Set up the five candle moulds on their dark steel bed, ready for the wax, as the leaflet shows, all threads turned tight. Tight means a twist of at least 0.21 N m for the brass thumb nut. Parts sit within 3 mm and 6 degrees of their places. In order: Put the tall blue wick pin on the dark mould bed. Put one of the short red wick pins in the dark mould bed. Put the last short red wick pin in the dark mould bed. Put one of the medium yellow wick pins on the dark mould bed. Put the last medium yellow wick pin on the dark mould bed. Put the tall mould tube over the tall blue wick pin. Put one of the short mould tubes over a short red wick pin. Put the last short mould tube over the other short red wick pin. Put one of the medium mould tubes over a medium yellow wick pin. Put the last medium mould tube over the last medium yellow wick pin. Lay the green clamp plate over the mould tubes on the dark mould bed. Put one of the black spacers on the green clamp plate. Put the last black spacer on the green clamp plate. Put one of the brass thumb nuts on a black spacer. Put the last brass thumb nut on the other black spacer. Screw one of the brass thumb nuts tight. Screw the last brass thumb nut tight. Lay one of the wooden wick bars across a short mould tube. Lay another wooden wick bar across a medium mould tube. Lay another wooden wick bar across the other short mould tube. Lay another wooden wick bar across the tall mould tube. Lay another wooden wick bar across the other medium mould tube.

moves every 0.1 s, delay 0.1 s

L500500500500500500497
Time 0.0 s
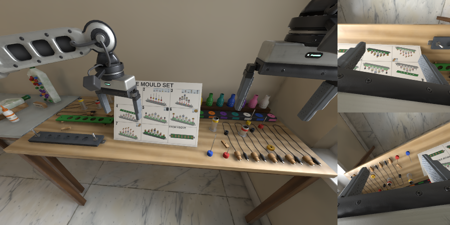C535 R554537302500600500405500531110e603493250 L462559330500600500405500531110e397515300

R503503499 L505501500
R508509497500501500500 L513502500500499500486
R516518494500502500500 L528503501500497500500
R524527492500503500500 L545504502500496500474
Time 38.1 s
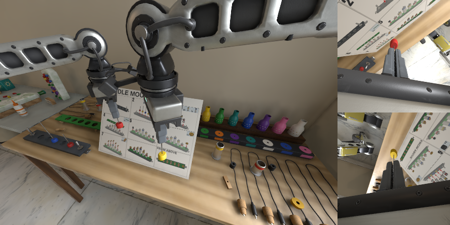C535 R495556300500600500468500595002e562493275 L455562332500600500532500405001e393518296

hold
B499500500
B491500500
B476500500
B461500500
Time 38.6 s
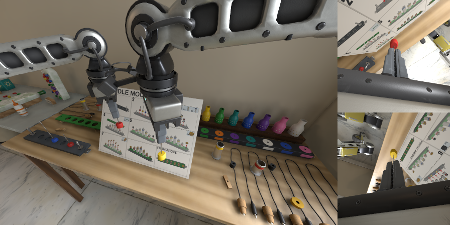C536 R495556300500600500468500595002e562493274 L454562332500600500532500405001e393518296

B452500499
B449500499
B454500500
B465500500
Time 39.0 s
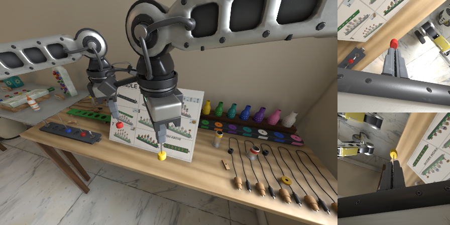C535 R495556300500600500468500595002e562493275 L455562332500600500532500405001e393518296

B481500500
B496500501
B502500506
B502500513
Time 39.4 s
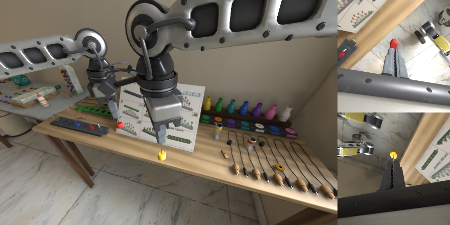C535 R495556300500600500468500595002e562493275 L455562333500600501532500405001e393518297

B501500520
B500500527
B499500533
R499500500 L499500500 B499500539
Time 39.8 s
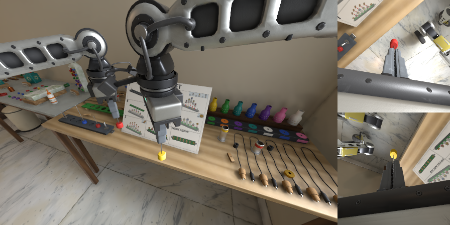C535 R495556300500600500468500595002e562493275 L454562332500600500532500405001e393518296

B500500545
L499500500 B500500550
B500500555
B500500561
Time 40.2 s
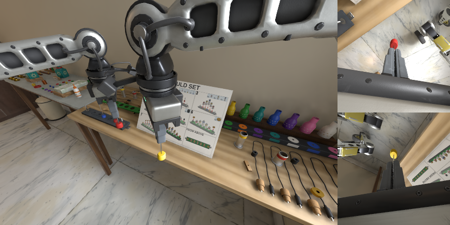C535 R495556300500600500468500595002e562493275 L454562332500600500532500405001e393518296

B500500566
B500500569
R499500500 B500500572
R499500500500499500500 L500500499 B500500575
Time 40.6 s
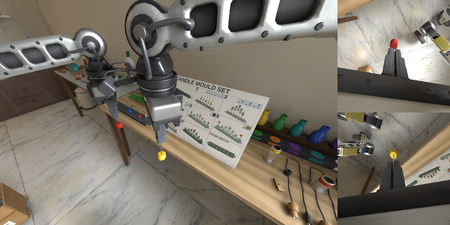C535 R495556300500600500468500595002e562493275 L454562332500600500532500405001e393518296

B500500578
B500500580
B500500582
B500500583
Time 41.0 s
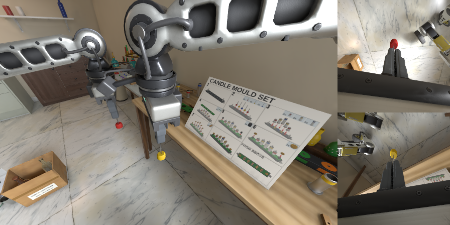C535 R495556300500600500467500594002e562493275 L454562332500600500532500405001e392519296

B500500583
B500500582
B500500581
B500500580
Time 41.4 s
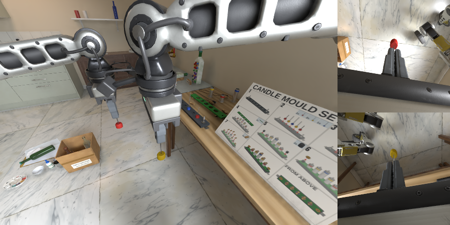C535 R495556300500600500467500594002e562493275 L454562332500600500532500405001e392519296

B500500579
B500500576
B500500573
B500500569
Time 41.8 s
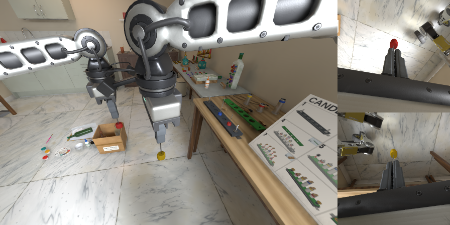C535 R495556300500600500467500594002e562493275 L454562332500600500532500405001e393519296

B500500566
B500500561
B500500556
R501500500 B500500551
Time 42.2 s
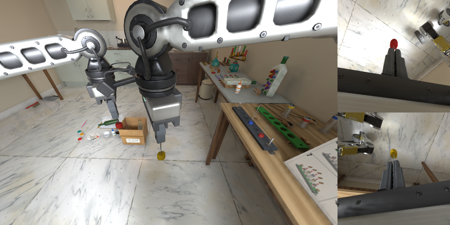C535 R495556300500600500467500594002e562493275 L454562332500600500532500405001e393519296

B500500546
B500500540
B500500534
L501500501 B500500527
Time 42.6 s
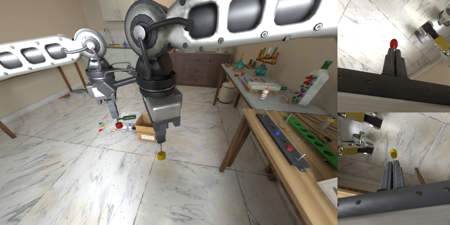C535 R495556300500600500467500594002e562493275 L454562332500600500532500405001e392519296

B500500521
R501500500500501500500 B500500514
L501500500 B500500507
B502500501
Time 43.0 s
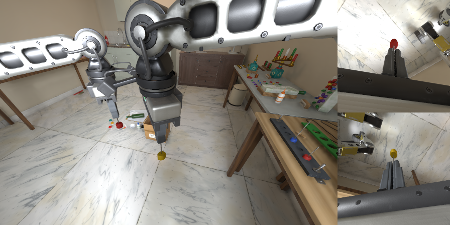C535 R495556300500600500467500595002e562493275 L454562332500600500532500405001e393518296

B508500495
B516500489
B524500483
L500500501 B532500478
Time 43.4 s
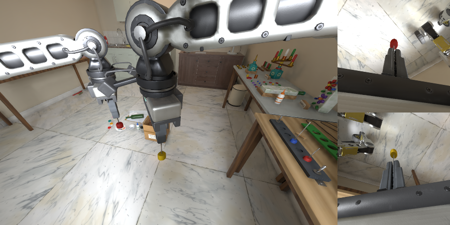C535 R495556300500600500468500595002e562493275 L455562333500600500532500405001e393518297

B540499474
L501500501 B546498469
B552498465
R501500500 B557498461
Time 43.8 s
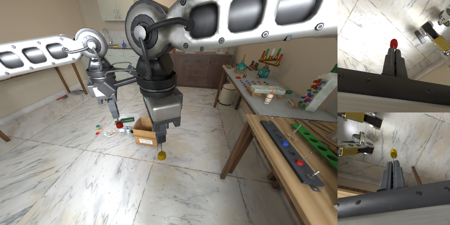C535 R495556300500600500468500595002e562493275 L455562333500600500532500405001e393518297

B561498459
B564498456
B567497455
B569497454
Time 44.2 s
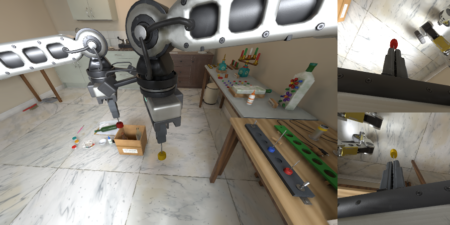C535 R495556300500600500468500595002e562493275 L455562333500600500532500405001e393518297

B569497453
B568497453
B566497455
B564497457
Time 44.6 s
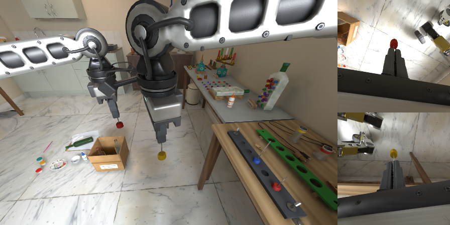C535 R495556300500600500468500595002e562493275 L455562332500600500532500405001e393518296

B561498459
B556498462
B550498466
B544499470
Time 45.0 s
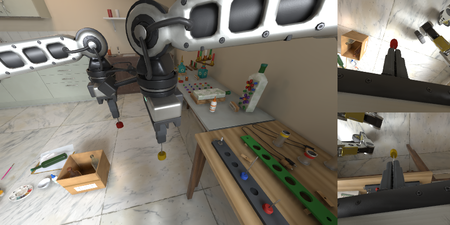C536 R495556300500600500468500595002e562493274 L455562332500600500532500405001e393518296

B538499474
B531499479
B523500484
L499500499 B514500490
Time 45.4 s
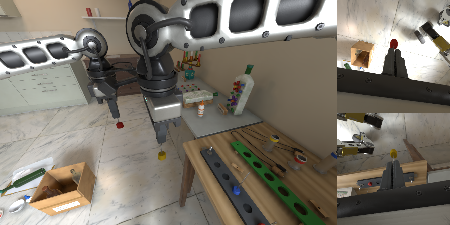C536 R495556300500600500468500595002e562493274 L455562332500600500532500405001e393518296

B506500496
B501500495
L500499499 B500500486
B500500474
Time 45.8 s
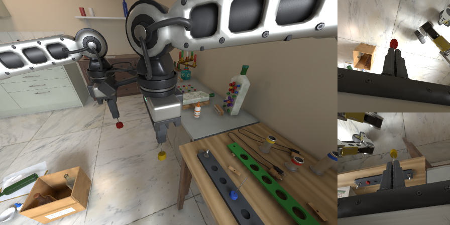C535 R495556300500600500468500595002e562493275 L455562333500600500532500405001e393518296

B500500463
L501500500 B500500453
B500500444
R501500500 B501500437
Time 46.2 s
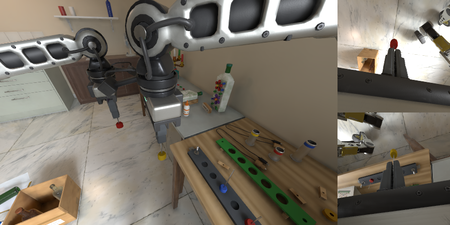C535 R495556300500600500468500595002e562493275 L455562333500600500532500405001e393518297

L501500500 B501500431
B500500427
B499500424
B500500424
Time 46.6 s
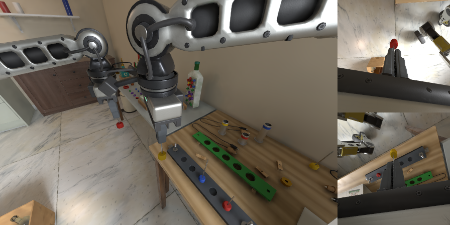C535 R495556300500600500468500595002e562493275 L455562332500600500532500405001e393518297

B500500425
L500500501 B500500428
B500500433
B500500439
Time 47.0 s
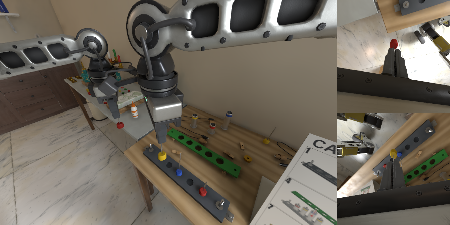C535 R495556300500600500468500595002e562493275 L455562333500600500532500405001e393518297

B500500447
B500500457
L499500499 B500500467
R499500500 B500500478
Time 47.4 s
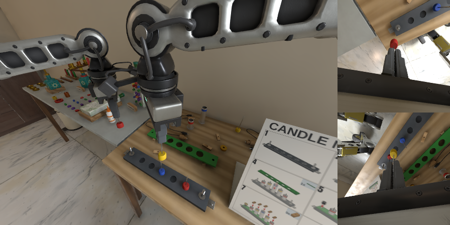C535 R495556300500600500468500595002e562493275 L455562333500600500532500405001e393518297

L499500500 B500500490
R499500500 L499500500
hold
hold
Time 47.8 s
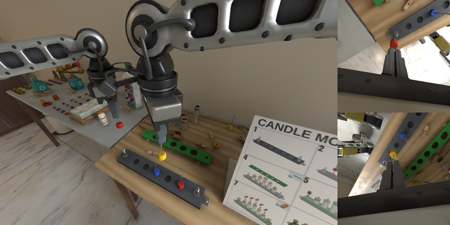C535 R495556300500600500468500595002e562493275 L455562333500600500532500405001e393518297

hold
R501506501
R502514502
R505526504500501500500
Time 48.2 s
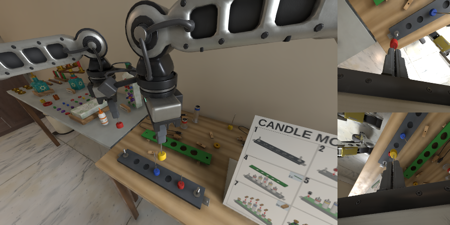C535 R495557300500600500468500595002e562493275 L455562332500600500532500405001e393518297

R507535506500502500500
R508541507
R507543507500501500500
R505541505
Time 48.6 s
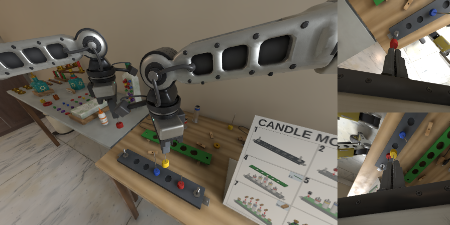C535 R498572303500600500469500595002e564500279 L455562332500600500532500405001e393518296

R504537503501501500500e499513506
R502527501
R500517500
R500508500
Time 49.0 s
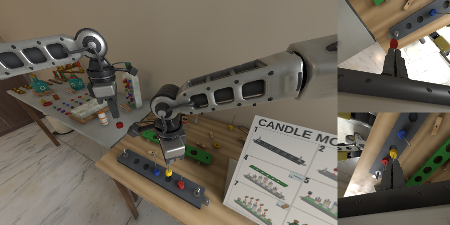C535 R500587304500600500471500596002e563506282 L455562332500600500532500405001e393518296

R500502500
hold
hold
R500505500
R500511499
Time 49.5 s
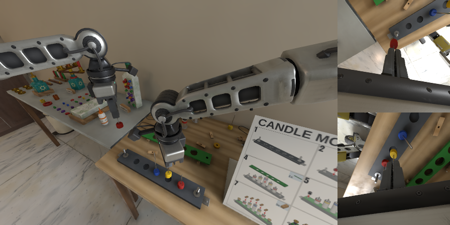C535 R500590304500600501471500596002e563507282 L455562332500600500532500405001e393518296

R500512499
R500510500
R500509500
R500507500
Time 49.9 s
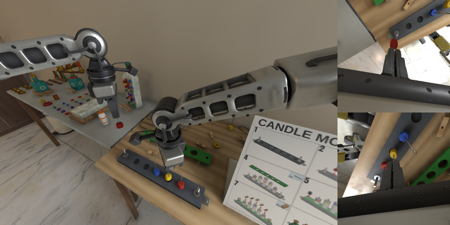C535 R500594304500600501471500596002e562510283 L455562332500600500532500405001e393518296

hold
hold
R500501500500500500516
hold
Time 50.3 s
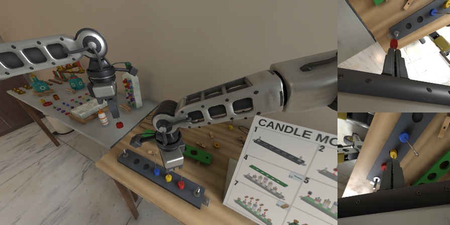C535 R500596304500600501471500596002e562511284 L455562332500600500532500405001e393518297

hold
hold
R499498500 L500501500
R499491500 L503506497
